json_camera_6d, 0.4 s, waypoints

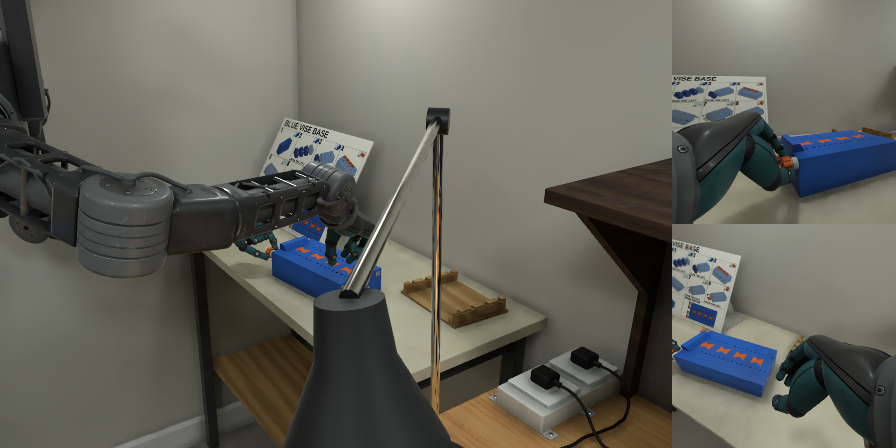R 9 62 1142, -24 77 59, 77 -22 60, 20, tips 15 29 124, 24 64 125, 6 64 125, -10 40 66. L -155 62 1403, 72 69 3, -63 68 -38, 6, tips 15 -33 124, 16 -63 125, 6 -45 63, -10 -43 56. Base. Camera 595, 0 -94 -34
{"right": {"position": [0.009, 0.062, 1.142], "rotation": [-0.589, -0.600, 0.541, 0.771, -0.218, 0.598], "gripper": 0.020, "thumb": [0.015, 0.029, 0.124], "index": [0.024, 0.064, 0.125], "middle": [0.006, 0.064, 0.125], "ring": [-0.010, 0.040, 0.066]}, "left": {"position": [-0.155, 0.062, 1.403], "rotation": [0.283, -0.252, -0.926, -0.632, 0.677, -0.377], "gripper": 0.006, "thumb": [0.015, -0.033, 0.124], "index": [0.016, -0.063, 0.125], "middle": [0.006, -0.045, 0.063], "ring": [-0.010, -0.043, 0.056]}, "base": [0.000, 0.000, 0.000]}

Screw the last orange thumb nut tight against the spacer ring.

{"right": {"position": [0.009, 0.062, 1.141], "rotation": [-0.589, -0.599, 0.541, 0.771, -0.218, 0.598], "gripper": 0.021, "thumb": [0.015, 0.029, 0.124], "index": [0.024, 0.065, 0.125], "middle": [0.006, 0.065, 0.125], "ring": [-0.010, 0.040, 0.065]}, "left": {"position": [-0.155, 0.063, 1.402], "rotation": [0.263, -0.229, -0.937, -0.612, 0.711, -0.346], "gripper": 0.000, "thumb": [0.015, -0.036, 0.123], "index": [0.016, -0.059, 0.124], "middle": [0.006, -0.045, 0.063], "ring": [-0.010, -0.043, 0.056]}, "base": [0.000, 0.000, 0.000]}
